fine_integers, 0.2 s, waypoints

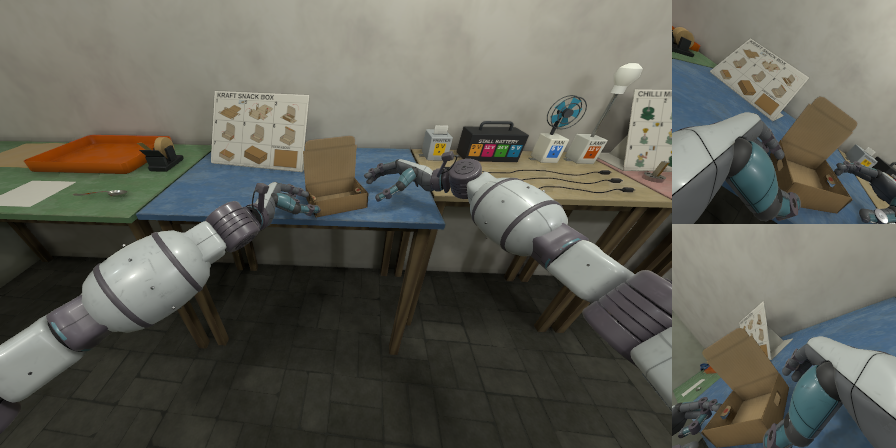R 993 -158 854, -9 90 -42, 98 15 10, 90, tips 21 3 153, 30 113 155, 6 113 155. L 917 49 849, 40 -83 -39, -91 -41 -6, 39, tips 22 -17 153, 22 -98 154, 8 -54 93. Base. Head -2 36. Camera 267 -4 1238, 81 -3 -59, -4 -100 0
99306,-15772,85359,-13533,-16761,-9749,8993,2137,275,15349,3013,11316,15471,571,11300,15460,91659,4917,84921,18487,-12533,12842,3884,2166,-1704,15296,2192,-9847,15409,829,-5408,9311,0,0,0,-416,6276

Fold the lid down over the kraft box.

99820,-15601,84338,-13441,-17067,-9842,10861,2137,-825,15349,3011,12072,15467,571,12500,15460,92065,4500,83146,18408,-12529,13115,3895,2171,-1702,15296,2196,-9855,15407,830,-5420,9252,0,0,-2,-420,6277
